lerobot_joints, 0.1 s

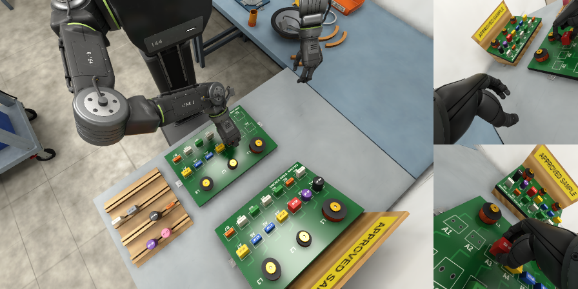R joints 92 13 -120 114 40 -71 111, 439 30 42, 0 0 -100, 99 15 0, 18, tips 13 23 104, 20 54 105, 5 54 105, -8 36 46, -18 35 43. L joints 115 102 -120 138 67 -56 27, 382 327 152, 0 -1 -100, -97 25 0, 39, tips 12 -14 105, 20 -65 106, 5 -65 105, -8 -33 56, -18 -32 50. Torso joints 742. Base. Camera 658 -136 702, -32 15 -94, 48 88 -2
{"right_j1.pos": 92.2, "right_j2.pos": 12.6, "right_j3.pos": -120.0, "right_j4.pos": 114.0, "right_j5.pos": 39.8, "right_j6.pos": -71.0, "right_j7.pos": 111.1, "right_grip.pos": 22, "right_thumb_x.pos": 12.6, "right_thumb_y.pos": 23.4, "right_thumb_z.pos": 104.4, "right_index_x.pos": 19.9, "right_index_y.pos": 53.6, "right_index_z.pos": 105.4, "right_middle_x.pos": 5.3, "right_middle_y.pos": 54.0, "right_middle_z.pos": 105.1, "right_ring_x.pos": -8.1, "right_ring_y.pos": 35.8, "right_ring_z.pos": 46.5, "right_little_x.pos": -18.4, "right_little_y.pos": 35.0, "right_little_z.pos": 42.6, "left_j1.pos": 114.6, "left_j2.pos": 102.2, "left_j3.pos": -119.5, "left_j4.pos": 137.9, "left_j5.pos": 66.8, "left_j6.pos": -56.2, "left_j7.pos": 27.4, "left_grip.pos": 48, "left_thumb_x.pos": 12.3, "left_thumb_y.pos": -13.7, "left_thumb_z.pos": 104.8, "left_index_x.pos": 20.1, "left_index_y.pos": -64.8, "left_index_z.pos": 105.6, "left_middle_x.pos": 5.4, "left_middle_y.pos": -65.0, "left_middle_z.pos": 105.3, "left_ring_x.pos": -8.1, "left_ring_y.pos": -33.4, "left_ring_z.pos": 55.6, "left_little_x.pos": -18.0, "left_little_y.pos": -32.4, "left_little_z.pos": 49.8, "t1.pos": 742.0, "forward.pos": 0.0, "left.pos": 0.0, "turn_left.pos": 0.0}

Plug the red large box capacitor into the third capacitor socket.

{"right_j1.pos": 91.9, "right_j2.pos": 12.3, "right_j3.pos": -120.0, "right_j4.pos": 113.7, "right_j5.pos": 39.9, "right_j6.pos": -71.4, "right_j7.pos": 111.5, "right_grip.pos": 4, "right_thumb_x.pos": 15.3, "right_thumb_y.pos": 42.5, "right_thumb_z.pos": 98.3, "right_index_x.pos": 18.5, "right_index_y.pos": 43.2, "right_index_z.pos": 102.1, "right_middle_x.pos": 4.5, "right_middle_y.pos": 45.6, "right_middle_z.pos": 101.8, "right_ring_x.pos": -8.2, "right_ring_y.pos": 36.0, "right_ring_z.pos": 46.3, "right_little_x.pos": -18.1, "right_little_y.pos": 35.0, "right_little_z.pos": 42.6, "left_j1.pos": 114.6, "left_j2.pos": 102.2, "left_j3.pos": -119.5, "left_j4.pos": 137.9, "left_j5.pos": 66.8, "left_j6.pos": -56.2, "left_j7.pos": 27.3, "left_grip.pos": 48, "left_thumb_x.pos": 12.5, "left_thumb_y.pos": -13.8, "left_thumb_z.pos": 104.9, "left_index_x.pos": 20.2, "left_index_y.pos": -65.3, "left_index_z.pos": 105.5, "left_middle_x.pos": 5.3, "left_middle_y.pos": -65.7, "left_middle_z.pos": 104.9, "left_ring_x.pos": -8.1, "left_ring_y.pos": -33.4, "left_ring_z.pos": 55.7, "left_little_x.pos": -17.8, "left_little_y.pos": -32.4, "left_little_z.pos": 49.9, "t1.pos": 742.0, "forward.pos": -0.1, "left.pos": 0.0, "turn_left.pos": 0.0}
